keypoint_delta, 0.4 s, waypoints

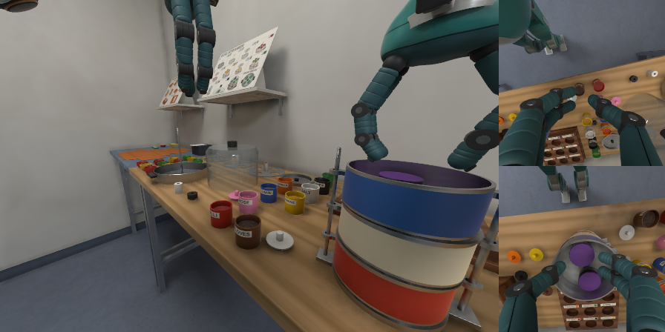R 178 27 177, 0 100 -2, -66 1 75, 47, tips 0 -32 146, 12 32 147, -12 32 147. L -81 -56 253, -1 100 0, -48 -1 88, 17, tips 0 18 146, 12 -16 147, -12 -17 147. Base. Head 46 14. Camera 230, 0 25 97, 100 0 0

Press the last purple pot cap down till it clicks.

R498516499482501523518499481t500517498i500486499m500486499 L499500500497500504502500496t500500500i500500500m500500500 B500500500 E495500
